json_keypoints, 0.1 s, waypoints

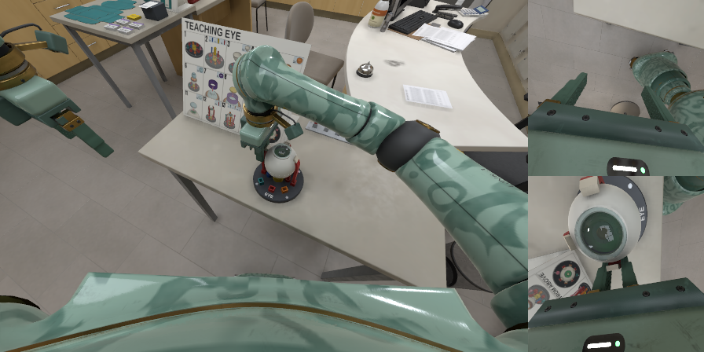R 457 19 101, 0 -2 -100, -91 41 0, 17. L 383 360 220, -1 0 -100, -42 -91 1, 96. Base. Camera 158 3 478, 52 2 -86, 4 -100 0
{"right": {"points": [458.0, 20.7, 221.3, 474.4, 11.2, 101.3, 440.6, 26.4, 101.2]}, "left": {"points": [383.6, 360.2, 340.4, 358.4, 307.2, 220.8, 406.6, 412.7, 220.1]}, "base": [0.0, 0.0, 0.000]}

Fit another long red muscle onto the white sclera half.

{"right": {"points": [458.5, 20.7, 218.1, 467.0, 14.6, 98.1, 448.8, 23.0, 98.0]}, "left": {"points": [383.1, 360.0, 340.7, 358.7, 307.1, 220.9, 406.1, 412.9, 220.5]}, "base": [0.1, 0.0, 0.000]}
